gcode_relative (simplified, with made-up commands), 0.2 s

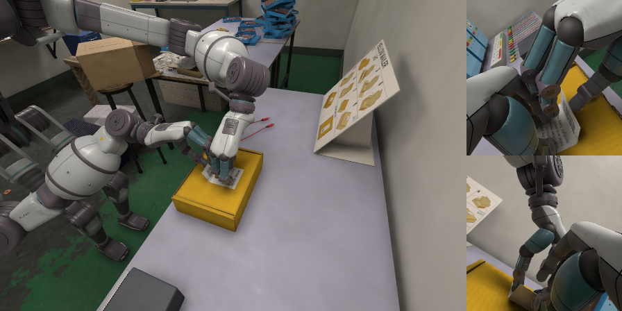R 728 53 121, 73 -2 -69, 69 0 73, 21, tips 21 33 154, 30 74 154, 6 74 154. L 781 55 89, -1 0 -100, -1 100 0, 25, tips 23 -35 152, 30 -79 154, 6 -82 154. Base. Camera 961 -302 533, -29 66 -70, 93 36 -5

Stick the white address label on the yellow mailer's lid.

T1 G91 G1 X-2.7 Y-0.7 Z6.2 A0.0 B0.0 C0.0 S7.1
T1 M100 (thumb) -0.3 1.3 -0.7
T2 G91 G1 X0.0 Y0.0 Z-0.4 A0.0 B0.0 C0.0 S24.9
T2 M100 (thumb) 0.4 1.7 0.8
T2 M100 (index) -0.1 -1.7 0.3
T2 M100 (middle) 0.0 -1.4 -0.4
